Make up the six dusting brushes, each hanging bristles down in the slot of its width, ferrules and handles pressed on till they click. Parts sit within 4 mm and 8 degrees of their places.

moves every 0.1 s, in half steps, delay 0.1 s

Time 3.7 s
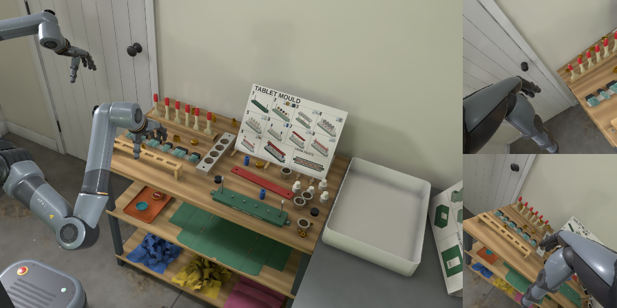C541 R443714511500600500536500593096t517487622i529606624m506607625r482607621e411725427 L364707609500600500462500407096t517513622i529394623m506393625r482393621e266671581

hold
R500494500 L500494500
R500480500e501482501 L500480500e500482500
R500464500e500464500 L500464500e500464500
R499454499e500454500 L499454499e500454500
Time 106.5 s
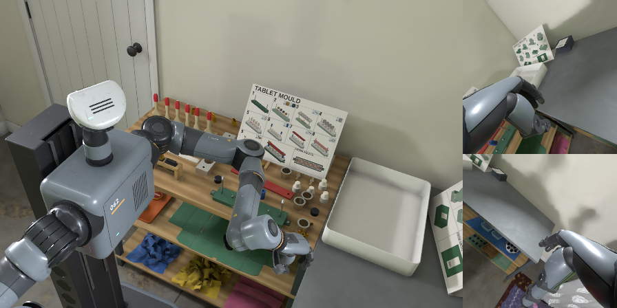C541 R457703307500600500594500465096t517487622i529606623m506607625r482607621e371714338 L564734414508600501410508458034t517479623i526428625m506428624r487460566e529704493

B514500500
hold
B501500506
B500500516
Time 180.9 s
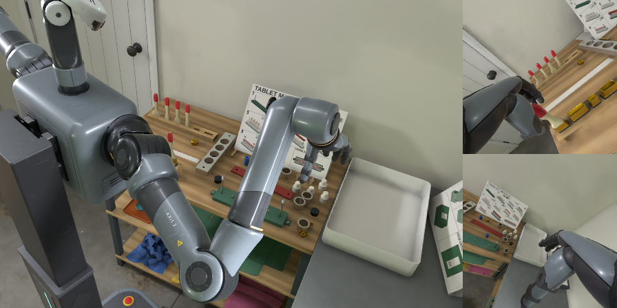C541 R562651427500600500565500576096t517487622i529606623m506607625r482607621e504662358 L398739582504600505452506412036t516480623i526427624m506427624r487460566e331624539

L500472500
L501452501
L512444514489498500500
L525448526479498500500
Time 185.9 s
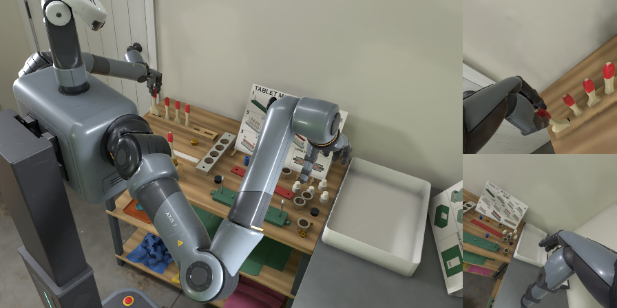C541 R562651428500600500565500576096t517487622i529606623m506607625r482607621e504662358 L429745648502600500456501410011t517472623i524446625m506444625r487460567e369666559

L473450394501500499500t506459480i499518490m500519489e391440471
L472454382500500497500t505461481i498520490r500500497e402436465
L473460378498500496500i498522489m500520488r500500497
L476460381r500500497
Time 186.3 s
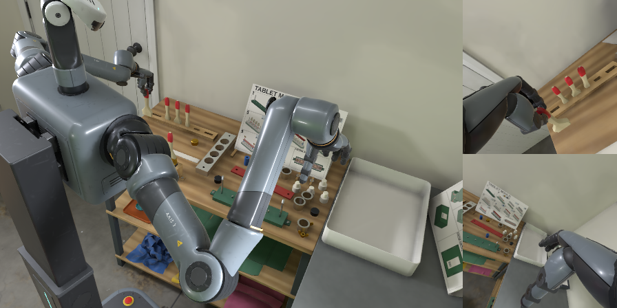C541 R562651427500600500565500576096t517487622i529606623m506607625r482607621e504662358 L423734626503600502456503410006t517468623i524445625m506445624r487460563e347654553

L478460379499502499500r500500497
L476460381500502497500
L475460379r500499497
L473462378499500499500
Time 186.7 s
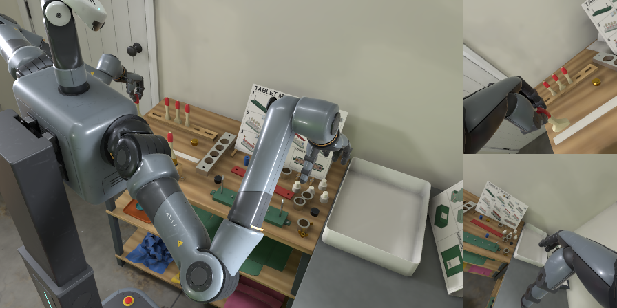C541 R562651428500600500565500576096t517487622i529606623m506607625r482607621e504662358 L418726600504600503455505411006t517468623i524445625m506445624r487460560e334637545

L475474385499500499500
L477492395499500499500r500499499
L483518430
L490540472
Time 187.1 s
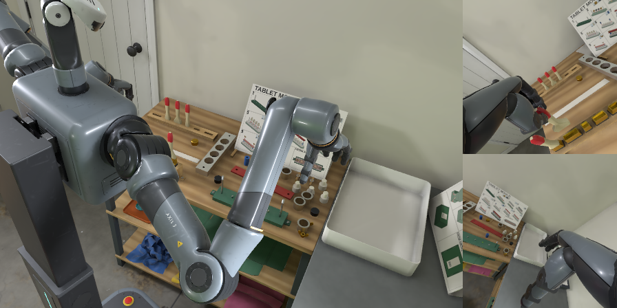C541 R562651427500600500565500576096t517487622i529606623m506607625r482607621e504662358 L413721577505600504455506411006t517468623i524445624m506445624r487458557e333616538

L496536496
hold
hold
hold
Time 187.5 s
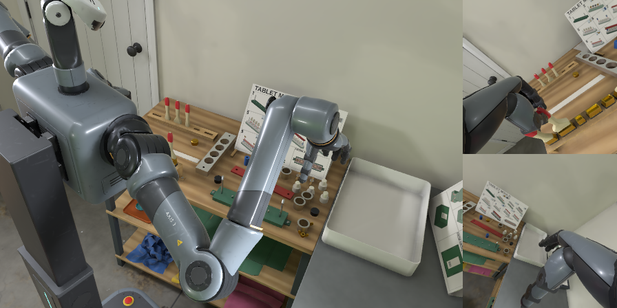C541 R562651428500600500565500576096t517487622i529606623m506607625r482607621e504662358 L412727575505600503456505411006t517468623i524445624m506445624r487458557e332621539

hold
hold
L500512503501500501500
L500522506504500501500
